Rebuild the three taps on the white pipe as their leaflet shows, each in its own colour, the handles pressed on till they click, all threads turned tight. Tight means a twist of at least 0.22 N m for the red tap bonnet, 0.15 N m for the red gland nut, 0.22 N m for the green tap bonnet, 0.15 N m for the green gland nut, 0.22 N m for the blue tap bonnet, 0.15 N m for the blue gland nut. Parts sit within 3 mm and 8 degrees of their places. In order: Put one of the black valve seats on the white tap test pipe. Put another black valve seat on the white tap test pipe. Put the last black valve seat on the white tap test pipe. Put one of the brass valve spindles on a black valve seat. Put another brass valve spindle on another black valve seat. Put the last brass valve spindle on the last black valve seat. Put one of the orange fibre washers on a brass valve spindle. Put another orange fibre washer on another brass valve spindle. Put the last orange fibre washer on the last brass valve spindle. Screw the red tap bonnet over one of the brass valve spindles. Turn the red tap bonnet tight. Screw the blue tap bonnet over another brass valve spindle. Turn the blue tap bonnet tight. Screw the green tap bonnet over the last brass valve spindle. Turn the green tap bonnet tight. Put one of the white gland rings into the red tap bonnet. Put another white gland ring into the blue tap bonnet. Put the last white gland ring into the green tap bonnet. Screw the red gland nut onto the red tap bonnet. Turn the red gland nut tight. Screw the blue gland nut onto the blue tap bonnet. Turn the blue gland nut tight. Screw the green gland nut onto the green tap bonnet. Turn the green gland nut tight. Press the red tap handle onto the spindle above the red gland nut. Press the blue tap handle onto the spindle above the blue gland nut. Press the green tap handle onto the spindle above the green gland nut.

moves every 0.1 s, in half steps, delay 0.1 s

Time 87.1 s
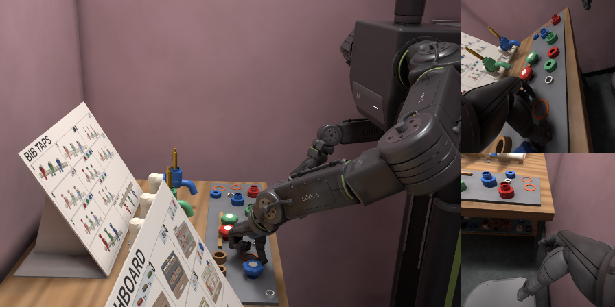C519 R560646582508584447412531536081t513490603i518589604m503590605r489590602l476588586e651587598 L516638480500600500558500419029t513490591i513432591m505463562r492466556l482467550e572555416

Lt499500500
hold
Lt501494499i500505500
L500504500
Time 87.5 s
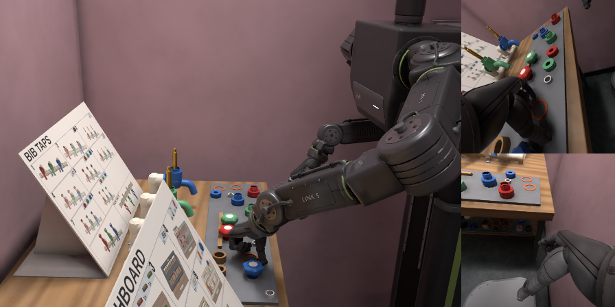C519 R560646582508584447412531536081t513490603i518589604m503590605r489590602l476588586e651587598 L516639480500600500558500419029t512490591i513432591m505463562r492466556l482467550e572555416

L500504500500500500500t501494500
Li501505500
hold
Li500504501
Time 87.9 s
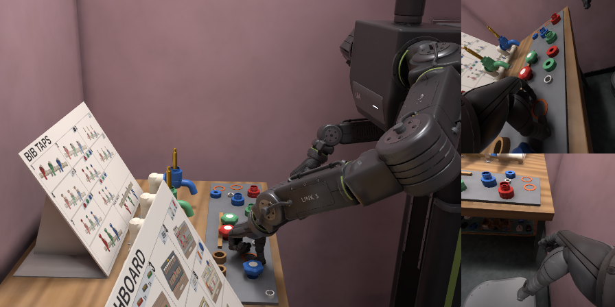C519 R560646582508584447412531536081t513490603i518589604m503590605r489590602l476588586e651587598 L516639480500600500558500419021t513484590i514437591m505463562r492466556l482467550e572555416

Lt500504500i500504501
Li500504501
Li501505500
hold
Li501505500
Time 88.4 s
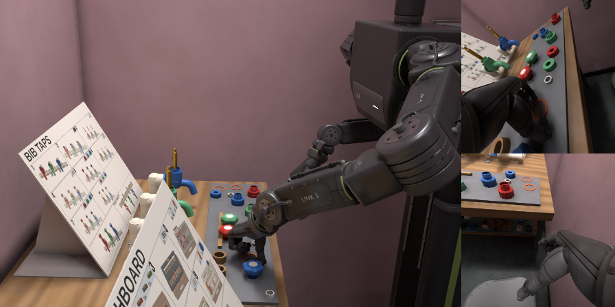C519 R560646582508584447412531536081t513490603i518589604m503590605r489590602l476588586e651587598 L516639481500600500558500419022t513487590i514440591m505463562r492466556l482467550e572555417

Li500504500
Li499500500
Lt500498500i500502499m500500499r500500499l500500499
Lt500496500i500503499m500500497r500500497l500500498
Ll501500498
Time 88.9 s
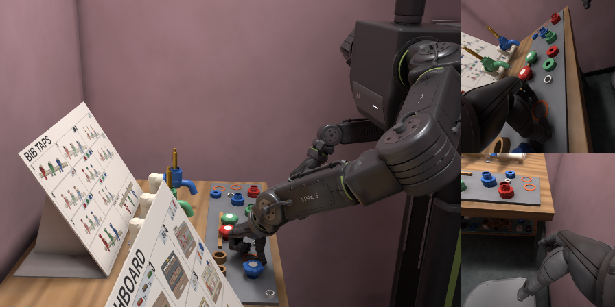C519 R560646582508584447412531536081t513490603i518589604m503590605r489590602l476588586e651587598 L516639480500600500558500419021t513487590i514443591m505463562r492466556l482467550e572555417

L500500500i501505499m500500497l501500498
L500494500t500497499m500500497r500500498l501500498
L500488502r500500498l500500498
L500482502
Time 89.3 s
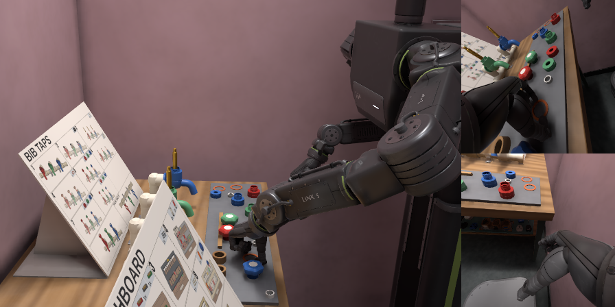C519 R560646582508584447412531536081t513490603i518589604m503590605r489590602l476588586e651587598 L516639480500600500558500419020t514485591i514442592m505463558r492466553l483467548e572555416

L500478502m500500497r500500498l500500498
L502478502
L502478502r500500498l500499498
L500480500
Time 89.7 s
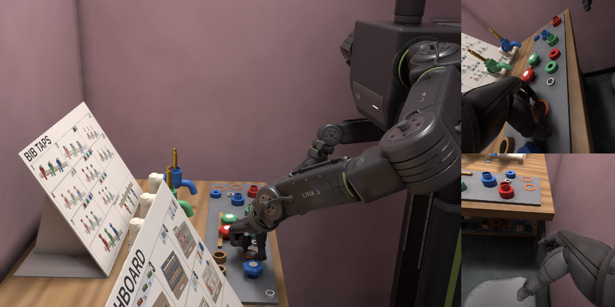C519 R560646582508584447412531536081t513490603i518589604m503590605r489590602l476588586e651587598 L516636480500600500558500419020t514485591i514442592m505463556r492466551l482467546e573554416

L500482500t499498499m500499499r499499498
hold
hold
hold
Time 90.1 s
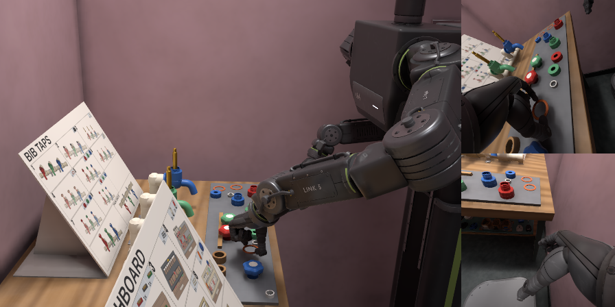C519 R560646582508584447412531536081t513490603i518589604m503590605r489590602l476588586e651587598 L516633480500600500558500419020t514485591i514442592m505463554r491465548l482466544e574552415

Lr500499499l500499499
hold
L500498502
L494486501500496500500
L484470503500492500500
L476456503500486500500
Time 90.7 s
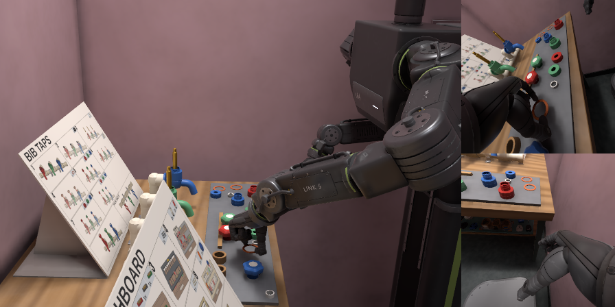C519 R560646582508584447412531536081t513490603i518589604m503590605r489590602l476588586e651587598 L516633480500600500558500419020t514485591i514442592m505462554r491465547l482465543e574552415

L468446502500482500500e492480500
L464444503500482500500
L460442502500482500500
L458444502500482500500
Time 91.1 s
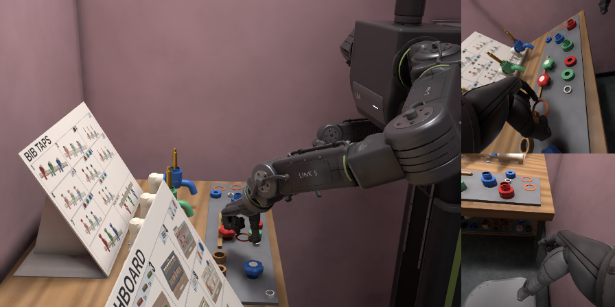C519 R560646582508584447412531536081t513490603i518589604m503590605r489590602l476588586e651587598 L511625480500600500565500424020t513485591i514442592m505462554r491465547l482465543e573550415

L458444502500480500500
L456446503498480500500
L455446501498480500500
L453448501498480502500
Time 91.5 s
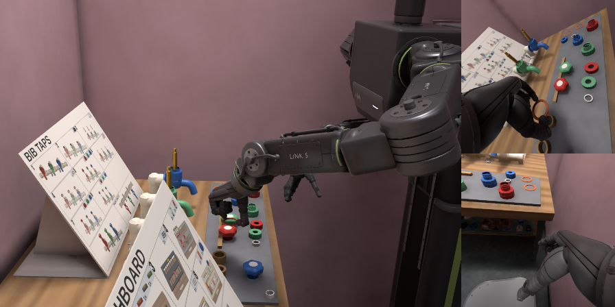C519 R560646582508584447412531536081t513490603i518589604m503590605r489590602l476588586e651587598 L504616481500600500573500432020t513485591i514442592m505462554r491465547l482465543e570547415

L451448502500482502500
L450450504500482502500
L449452502500482500500
L447454502500480500500
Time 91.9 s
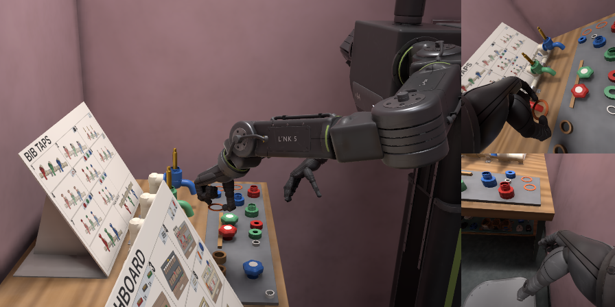C519 R560646582508584447412531536081t513490603i518589604m503590605r489590602l476588586e651587598 L496608480500600500580500440020t513485591i514442592m505462554r491465547l482465543e567545417

L447456502500480500500
L445456503500480500500e465482521
L444460503500480500500e464484524
L442462503498482502500e462484526
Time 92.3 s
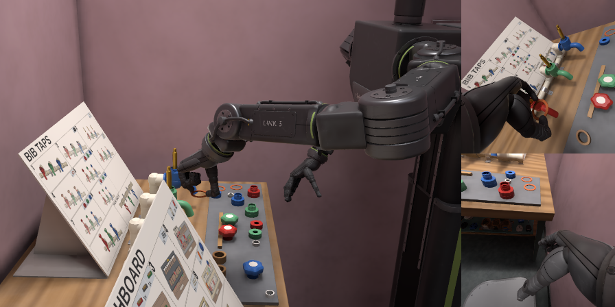C519 R560646582508584447412531536081t513490603i518589604m503590605r489590602l476588586e651587598 L487601481501600500586500449020t513485591i514442592m505462554r491465547l482465543e562543420

L440468504498482502500e463490528
L437474502498480502500e458488533
L437484502500480502500e458492535
L445496503500482500500e465502531
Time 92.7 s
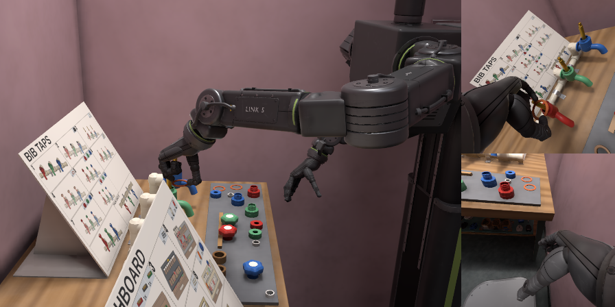C519 R560646582508584447412531536081t513490603i518589604m503590605r489590602l476588586e651587598 L478596481500600500590500457020t513485591i514442592m505462554r491465547l482465543e556541424

L458506502500488502500e473504526
L474508501500492502500e481506518
L488504500498496502500e493504507
hold
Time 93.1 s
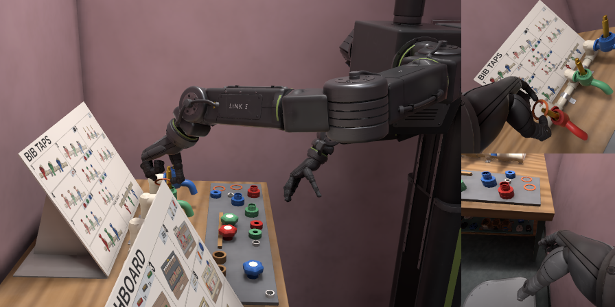C519 R560646582508584447412531536081t513490603i518589604m503590605r489590602l476588586e651587598 L469596481500600500594500466020t513485591i514442592m505462554r491465547l482465543e551541429

hold
L502500502
hold
L502506502
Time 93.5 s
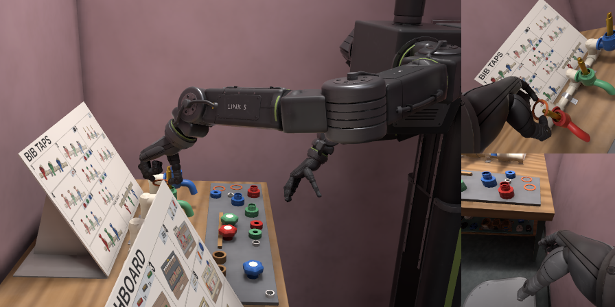C519 R560646582508584447412531536081t513490603i518589604m503590605r489590602l476588586e651587598 L468596481500600500594500467020t513485591i514442592m505462554r491465547l482465543e550541429

L502516502
L502530502
L502542502
L502550500
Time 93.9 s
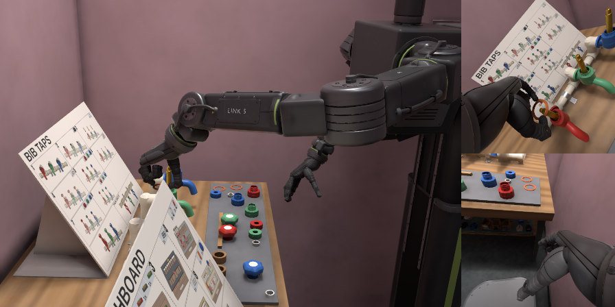C519 R560646582508584447412531536081t513490603i518589604m503590605r489590602l476588586e651587598 L468599481500600500594500467020t513485591i514442592m505462554r491465547l482465543e550542430

L502552500
L502550500
L502544502
L502534502500500500500
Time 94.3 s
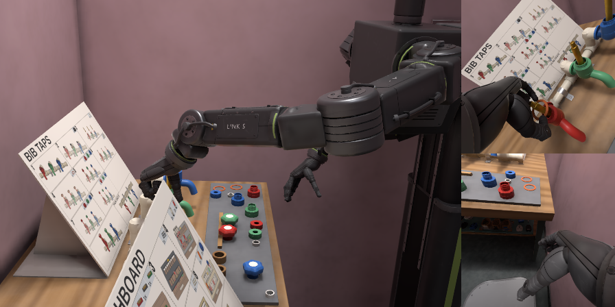C519 R560646582508584447412531536081t513490603i518589604m503590605r489590602l476588586e651587598 L468608481500600500594500467020t513485591i514442592m505462554r491465547l482465543e550546430

L502524502
L502516502
L500508502
hold
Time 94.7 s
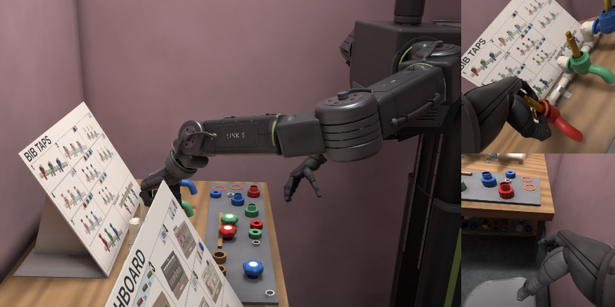C519 R560646582508584447412531536081t513490603i518589604m503590605r489590602l476588586e651587598 L468612481500600500594500467020t513485591i514442592m505462554r491465547l482465543e549549431

L500500502
L502500502
L504500501
hold
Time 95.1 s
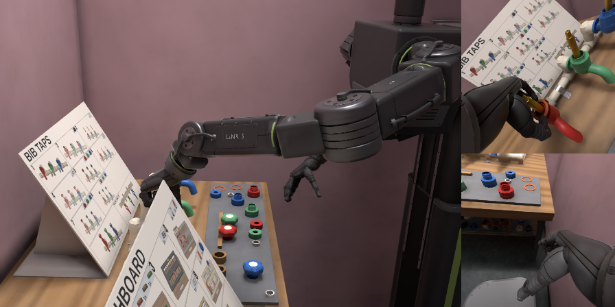C519 R560646582508584447412531536081t513490603i518589604m503590605r489590602l476588586e651587598 L468612481500600500594500467020t513485591i514442592m505462554r491465547l482465543e549549432

L504500499
hold
L502500498
hold
